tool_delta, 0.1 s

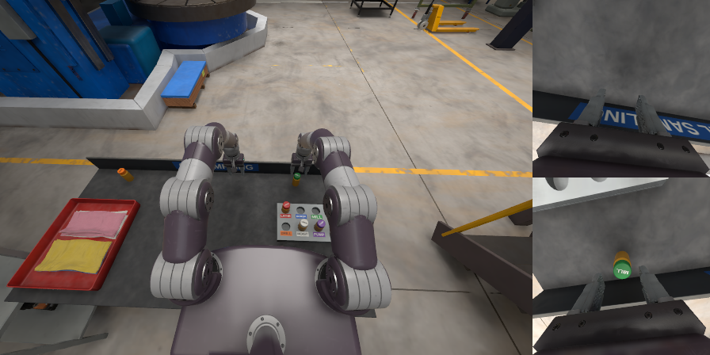R 172 757 561, 0 100 -1, -100 0 1, 62. L -155 750 553, 0 100 0, -100 0 2, 54. Base. Camera 879, 0 82 57, 100 0 0

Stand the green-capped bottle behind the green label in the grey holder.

R499500502500500500500 L500500500 B500500500
